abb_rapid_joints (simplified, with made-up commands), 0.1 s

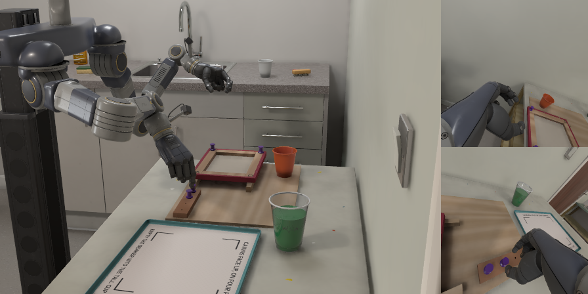R joints 29 83 -105 117 45 -101 138, 429 -122 75, 12 12 -99, 71 -71 0, 17, tips 15 24 125, 15 70 125, 6 44 74, -10 40 66, -22 39 60. L joints 78 36 -21 104 76 -96 27, 422 391 228, 35 -75 -56, -91 -42 -1, 42, tips 15 -18 124, 24 -75 126, 6 -75 125, -10 -40 66, -21 -39 59. Torso joints 534. Base. Camera 806 -1499 646, -19 93 -31, 98 19 -2
T_ROB_R: MoveAbsJ [29.4,82.9,-104.5,117.3,44.8,-101.4,137.6], v10, fine, tool0;
T_ROB_R: g_MoveTo 17.4;
T_ROB_R: Set_thumb [15.3,24.3,124.7];
T_ROB_R: Set_index [15.4,69.6,125.1];
T_ROB_R: Set_middle [6.4,43.9,74.2];
T_ROB_R: Set_ring [-10.2,40.2,65.9];
T_ROB_R: Set_little [-21.5,39.2,59.8];
T_ROB_L: MoveAbsJ [77.8,35.7,-20.8,104.3,76.0,-96.4,27.1], v10, fine, tool0;
T_ROB_L: g_MoveTo 41.8;
T_ROB_L: Set_thumb [15.0,-18.4,124.0];
T_ROB_L: Set_index [23.8,-75.3,125.6];
T_ROB_L: Set_middle [5.9,-75.2,125.1];
T_ROB_L: Set_ring [-10.0,-40.3,66.0];
T_ROB_L: Set_little [-21.1,-39.0,59.4];
Set_torso [533.5];
Set_base [0.0,0.0,0.0];

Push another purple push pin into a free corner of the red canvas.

T_ROB_R: MoveAbsJ [29.2,82.2,-105.3,116.8,43.9,-101.0,137.8], v40, fine, tool0;
T_ROB_R: g_MoveTo 18.2;
T_ROB_R: Set_thumb [15.5,24.1,124.7];
T_ROB_R: Set_index [15.3,69.7,125.1];
T_ROB_R: Set_middle [6.2,43.2,74.1];
T_ROB_R: Set_ring [-9.8,39.9,65.2];
T_ROB_R: Set_little [-21.1,39.2,59.5];
T_ROB_L: Set_thumb [15.0,-17.9,124.0];
T_ROB_L: Set_index [23.9,-75.4,125.7];
T_ROB_L: Set_middle [5.9,-75.7,125.2];
T_ROB_L: Set_little [-21.2,-39.1,58.9];
Set_base [-0.2,-0.1,0.0];
